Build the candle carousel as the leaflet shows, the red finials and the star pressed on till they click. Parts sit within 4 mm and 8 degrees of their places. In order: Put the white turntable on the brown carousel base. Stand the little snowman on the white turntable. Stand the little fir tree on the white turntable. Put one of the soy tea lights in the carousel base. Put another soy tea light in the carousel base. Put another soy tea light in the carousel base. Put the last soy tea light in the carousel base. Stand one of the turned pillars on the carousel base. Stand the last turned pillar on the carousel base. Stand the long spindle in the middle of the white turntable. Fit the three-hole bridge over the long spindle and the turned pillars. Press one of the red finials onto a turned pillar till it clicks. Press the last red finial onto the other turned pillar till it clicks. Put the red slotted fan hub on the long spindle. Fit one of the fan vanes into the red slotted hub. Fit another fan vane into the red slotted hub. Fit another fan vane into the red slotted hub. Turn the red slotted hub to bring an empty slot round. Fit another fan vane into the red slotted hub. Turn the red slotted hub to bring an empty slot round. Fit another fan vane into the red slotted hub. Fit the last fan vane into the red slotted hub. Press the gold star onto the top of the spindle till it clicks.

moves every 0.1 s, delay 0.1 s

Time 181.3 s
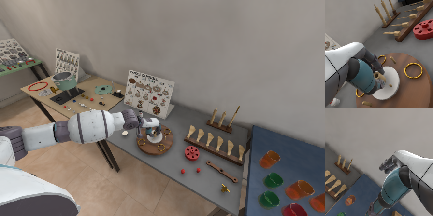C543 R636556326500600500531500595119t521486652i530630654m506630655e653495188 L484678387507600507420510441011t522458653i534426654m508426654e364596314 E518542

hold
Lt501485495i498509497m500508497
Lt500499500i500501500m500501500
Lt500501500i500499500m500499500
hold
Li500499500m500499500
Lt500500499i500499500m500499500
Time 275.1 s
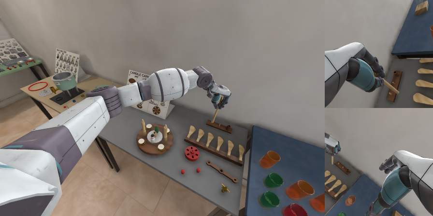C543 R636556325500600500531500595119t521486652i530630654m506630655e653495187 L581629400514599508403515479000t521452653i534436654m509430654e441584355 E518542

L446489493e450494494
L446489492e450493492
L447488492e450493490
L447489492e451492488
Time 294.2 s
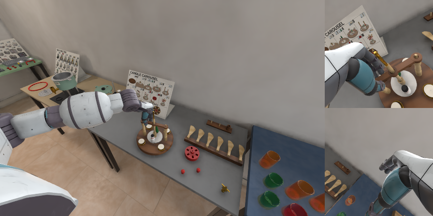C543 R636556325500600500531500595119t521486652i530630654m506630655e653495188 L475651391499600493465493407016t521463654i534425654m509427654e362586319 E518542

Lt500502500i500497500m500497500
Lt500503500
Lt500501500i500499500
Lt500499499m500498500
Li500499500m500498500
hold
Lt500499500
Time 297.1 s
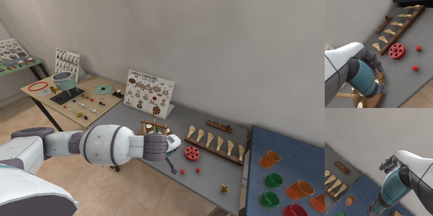C543 R636556325500600500531500595119t521486652i530630654m506630655e652495188 L505656340485598512435499424032t521468653i534416654m509416654e382608322 E518542

L537532480503507502500e537530499
L534530483503506501500e533525497
L524524488502504501500
L513518493501502500500
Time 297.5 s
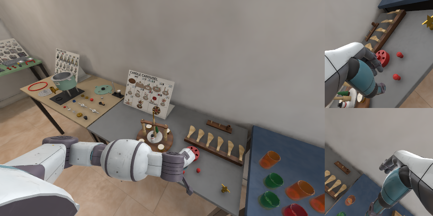C543 R636556325500600500531500595119t521486652i530630654m506630655e652495187 L522671330483597519427501432032t521468653i534416654m509416654e398620322 E518542

L504510498
hold
hold
L500500500500501500500
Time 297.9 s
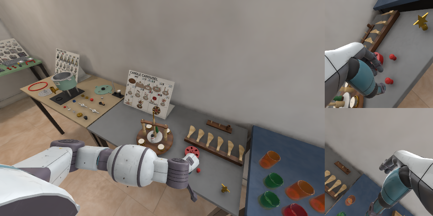C543 R636556325500600500531500595119t521486652i530630654m506630655e652495187 L526676329483596521426501433032t521468653i534416654m509416654e401623321 E518542

hold
hold
L500505500
L499512501
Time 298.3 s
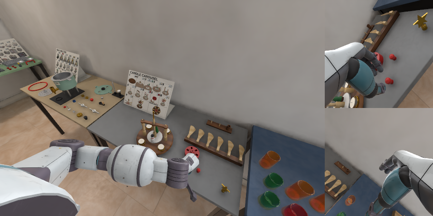C543 R636556325500600500531500595119t521486652i530630654m506630655e652495187 L526676329484596521425502434032t521468653i534416654m509416654e401623321 E518542

L499519501
L500522501
L500519500e500504495
L500514499e500502497
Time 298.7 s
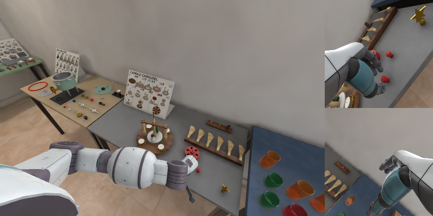C543 R636556325500600500531500595119t521487652i530630654m506630655e653495187 L526681329483596521425501434032t521468653i534416654m509416654e401625319 E518542

L500507500e499500499
Le500500499
hold
Lt500498500m500501500
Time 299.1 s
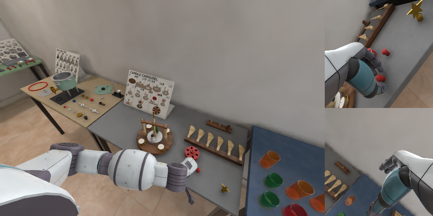C543 R636556325500600500531500595119t521486652i530630654m506630655e653495188 L526687329483596521425501434032t521468653i534416654m509416654e401626318 E518542

Lt500495500i500504500m500504500
Lt500492500i500507500m500508500
Lt500490500i500510500m500510500
Lt500496500i500505500m500503500
Lt501493498i499503499m500503499
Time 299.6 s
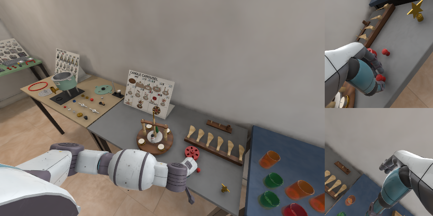C543 R636556326500600500531500595119t521486652i530630654m506630655e653495188 L526687329484596521425502434017t522460653i534423654m509423654e401626318 E518542

Lt502481493i498507497m499508496
Lt503471488i497513495m499514494
L500499500t503472489i498514495m499514494
L500494500i498515495
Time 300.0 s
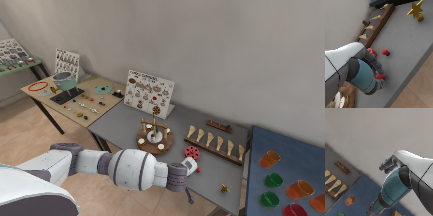C543 R636556326500600500531500595119t521486652i530630654m506630655e653495188 L526687329484596521425502434010t522456652i533424654m508426653e401626318 E518542

L500489500t502473489
L500486500
L500487500
L500492500
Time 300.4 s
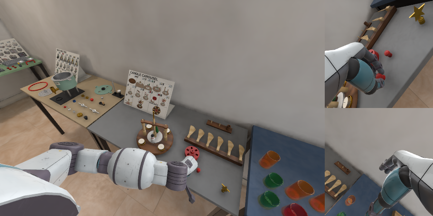C543 R636556326500600500531500595119t521486652i530630654m506630655e653495188 L526683329484596521425502434008t523455652i534425654m508427653e400625319 E518542

L500497500
hold
hold
L498494503
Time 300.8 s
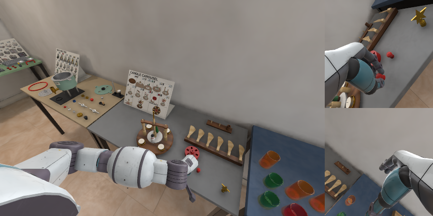C543 R636556326500600500531500595119t521486652i530630654m506630655e653495188 L526680329484596521425502434008t523455652i534425654m508427653e400624319 E518542

L494486507e494490507
L486475515e486481511
L479468522e479475512
L474464527499499501500t500474489i497515494e475470511
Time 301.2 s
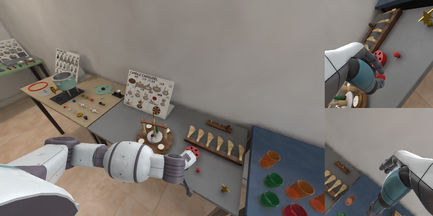C543 R636556325500600500531500595119t521487652i530630654m506630655e652495188 L523675332484596521425502434008t523455652i534425654m508427653e397620322 E518542

L473463528e475468511
L473462529499500502500e474466509
L472464528e474467507
L473461530e474465506
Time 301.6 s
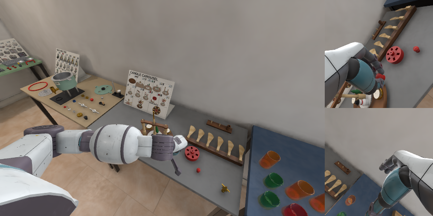C543 R636556325500600500531500595119t521487652i530630654m506630655e653495188 L511658345482596520425500434008t522455652i534425654m508427653e387607326 E518542

L472463529499500501500e475466503
L473462529499500501500e476466502
L473462529499500502500e477466500
L472464529e478467498
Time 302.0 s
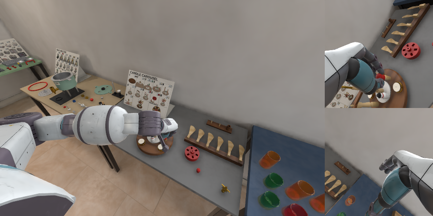C543 R636556325500600500531500595119t521486652i530630654m506630655e653495187 L499641357481596519425498434008t522455652i534425654m508427653e375592327 E518542

L472463530e478468496
L471466530499499501500e479470495
L470468531
L469475533499500501500
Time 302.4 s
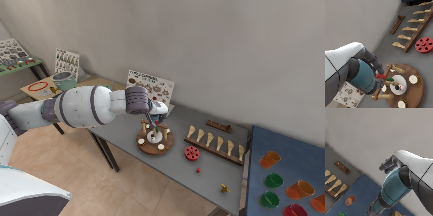C543 R636556325500600500531500595119t521486652i530630654m506630655e653495187 L488628368479596518425497433008t522455652i534425654m508427653e366579326 E518542

L468487533499500502500
L469504533
L472519531500500501500
L475533526
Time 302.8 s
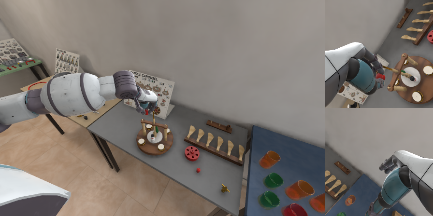C543 R636556325500600500531500595119t521486652i530630654m506630655e653495188 L476622383478596517426495433008t522455652i534425654m508427653e359571322 E518542

L481538521500500501500
L487533513
L494523506
L498511501
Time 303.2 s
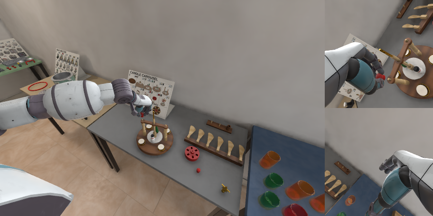C543 R636556325500600500531500595119t521487652i530630654m506630655e653495187 L467637392476596517426493433008t522455652i534425654m508427653e356573318 E518542

L500504499
hold
hold
L501506500502500501500e501499501
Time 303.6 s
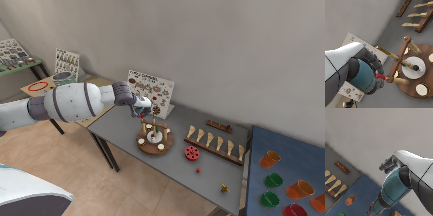C543 R636556325500600500531500595119t521486652i530630654m506630655e652495187 L466639392476596517426493433008t522455652i534425654m508427653e356574318 E518542

L501512500503500501500
L501513500t499474489m500511495
L500512500501500500500
L500509500t499477491i497514495m500510496
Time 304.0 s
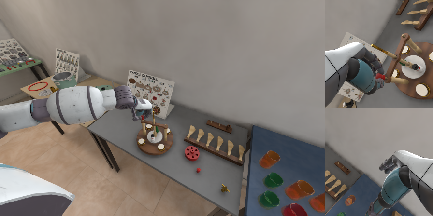C543 R636556326500600500531500595119t521486652i530630654m506630655e653495188 L467643392475595519426494433008t522455652i534425654m508427653e357575318 E518542

L500509499t499483494i498510497m500507497
Lt499484494
L500502500t499483494
Lt499480492i497512496m500508496
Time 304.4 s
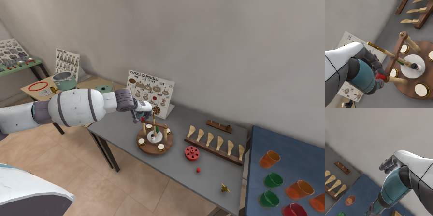C543 R636556326500600500531500595119t521486652i530630654m506630655e653495188 L467646392476595520426495433009t521456652i534426654m508427653e357576318 E518542

Lt500476491i497513496m500510496
L500502500t501473489i497514495m500511495
hold
L500504500
L500505500
hold
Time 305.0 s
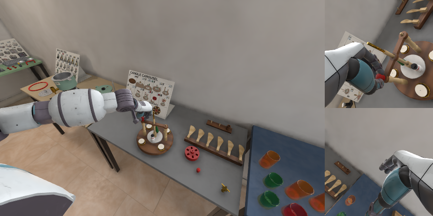C543 R636556326500600500531500595119t521486652i530630654m506630655e653495188 L467646392476595521426495433009t521456652i533426654m509427653e357576318 E518542

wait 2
L499504501
L499502501
L499500500
L500498500
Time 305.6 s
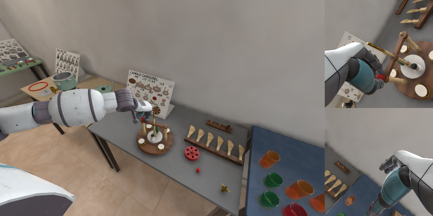C543 R636556326500600500531500595119t521486652i530630654m506630655e653495188 L467646392476595520426495433009t521456652i533426654m509427653e357576318 E518542

hold
Lt501476490i498513495m499509496
L500499500t500482494i498510497m500506498
Lt500483494
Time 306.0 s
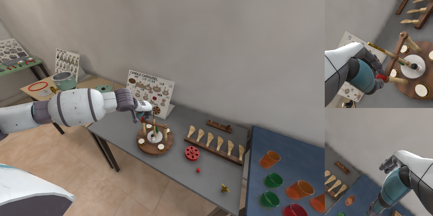C543 R636556325500600500531500595119t521486652i530630654m506630655e653495188 L467646392476595520426495433009t521456652i534426654m508427653e357576317 E518542

hold
Li498510496
L500502500
Lt500489497i499506498m500504499
L500502500t500498500i500501500m500501500
Lt500501500i500499500m500499500
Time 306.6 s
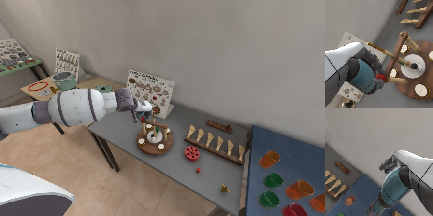C543 R636556326500600500531500595119t521486652i530630654m506630655e653495188 L467646392476595520426495433010t520456652i534426654m509427653e357576318 E518542

hold
Lt500500499i499499500m500499500
L500501500t500500499i499499500m500498500
Lt500502500i500497500m500497500
Lt500502500m500497500
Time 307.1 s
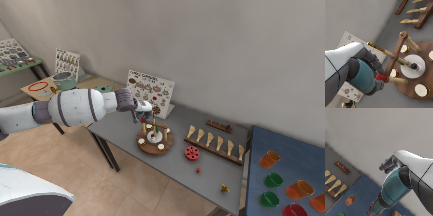C543 R636556326500600500531500595119t521486652i530630654m506630655e653495188 L467646392475595520426495433014t520458652i534424654m509425654e357576318 E518542

hold
Lt500502500
Lt501502500
Lt501502501m500499501
Lt501502501
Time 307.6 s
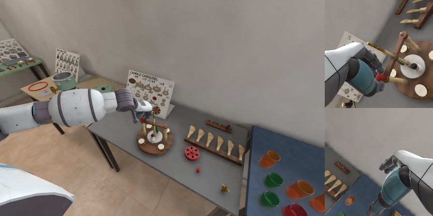C543 R636556326500600500531500595119t521486652i530630654m506630655e653495188 L467646392476595520426495433020t521462652i534421654m509422654e357576318 E518542

L500497500t501503501i500498501m500497501
L500489500
L501477499t500502500
L505463496
L510454492500501500500t500502500i500498500m500498500
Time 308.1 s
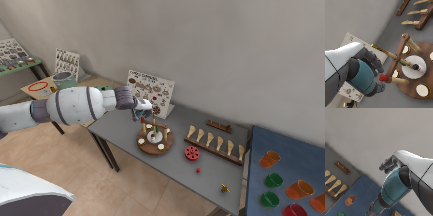C543 R636556326500600500531500595119t521486652i530630654m506630655e653495188 L467643392476595520426495433025t521464653i534419655m509419655e357575318 E518542

L518452486500502500500t500503500i500497499m500497499
L525458481499502500500t500503500e510493514
L531472476499503500500m500498500e515499517
L536488474500503499500e519508518
